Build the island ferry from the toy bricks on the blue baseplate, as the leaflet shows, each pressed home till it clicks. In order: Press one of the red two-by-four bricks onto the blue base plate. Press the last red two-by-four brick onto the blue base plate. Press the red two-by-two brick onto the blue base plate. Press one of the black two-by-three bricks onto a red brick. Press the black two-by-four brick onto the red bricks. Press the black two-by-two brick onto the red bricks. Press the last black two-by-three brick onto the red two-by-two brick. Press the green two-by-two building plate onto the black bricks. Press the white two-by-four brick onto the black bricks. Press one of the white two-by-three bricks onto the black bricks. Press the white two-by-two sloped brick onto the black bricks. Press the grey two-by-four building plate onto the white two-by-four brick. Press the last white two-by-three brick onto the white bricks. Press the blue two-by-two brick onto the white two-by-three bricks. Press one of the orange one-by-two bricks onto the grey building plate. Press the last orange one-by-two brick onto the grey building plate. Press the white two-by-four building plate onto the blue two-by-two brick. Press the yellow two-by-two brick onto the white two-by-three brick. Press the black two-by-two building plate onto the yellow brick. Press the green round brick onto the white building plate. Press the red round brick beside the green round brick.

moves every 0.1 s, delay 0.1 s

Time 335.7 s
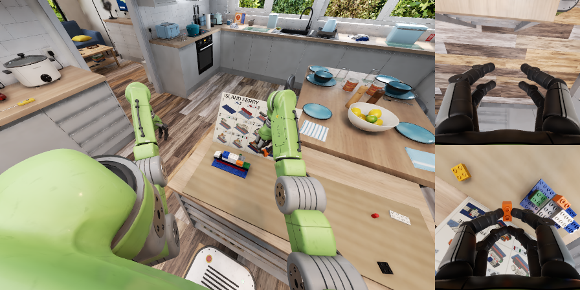C548 R557635360500600500401500483009t518488645i518513645m482504646r482495646e554595286 L428634372500600500458500409043t518530646i518471646m482470646r482530647e451596302

R491499497500534500500e495500502
R491498497500534500500e496499502
R491499497500534500500e495500502
R490498498500534500500e495498501
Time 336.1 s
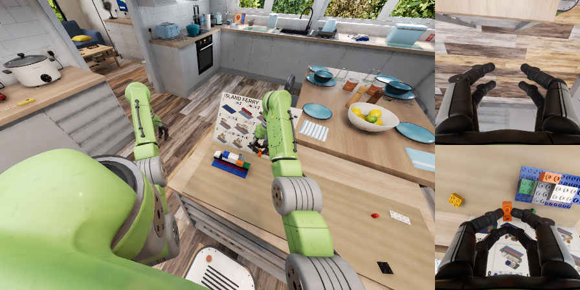C548 R553634360500600500405500531009t518488645i518513645m482504646r482495646e552595286 L428634372500600500457500409043t518530646i518471646m482470646r482530647e451597302

R491500497500535501500e496500501
R491499497500535501500e496498500 Le500501502
R491500497500534500500e495498499 Le500502502
R490499497500534500500e495499501
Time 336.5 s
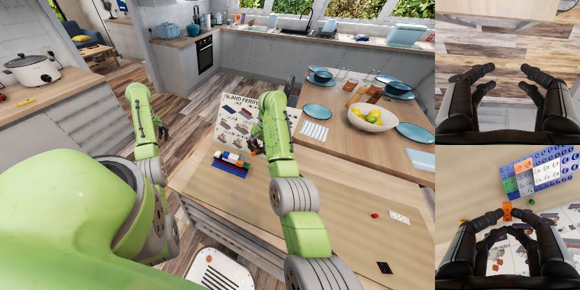C548 R548635360500600500435500576009t518488645i518513645m482504646r482495646e550595285 L428635372500600500458500409043t518530646i518471646m482470646r482530647e451597303

R490499497500534500500e495499500 Le500502502
R491499497500535500500e495500501
R491499497500535500500e495500501
R491500497500534500500e495501502
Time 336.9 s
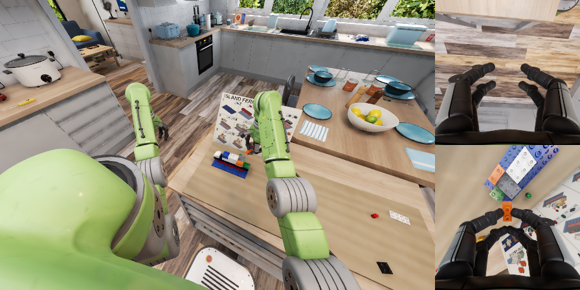C548 R545635359500600500473500596009t518488645i518513645m482504646r482495646e548594285 L428635372500600500457500409043t518530646i518471646m482470646r482530647e451597303

R491502498500533500500e495503501
R492505498500531500500e496508501 Le500497501
R493508497501527500500e496510500
R494509497501523500500t500524487i500465477e497511500 Le500497501
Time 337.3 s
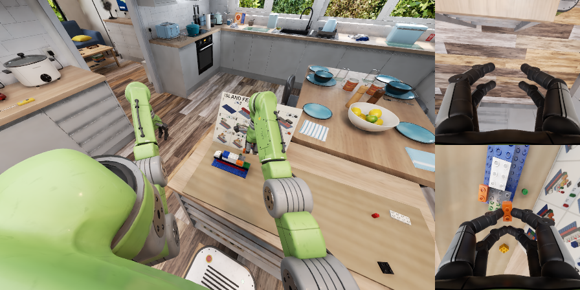C548 R541635359500600500519500598009t518488645i518513645m482504646r482495646e547595285 L428634372500600500458500409043t518530646i518471646m482470646r482530647e451596303

R495510497500518500500
R497509498500512500500
R499507499500507500500
R500506498
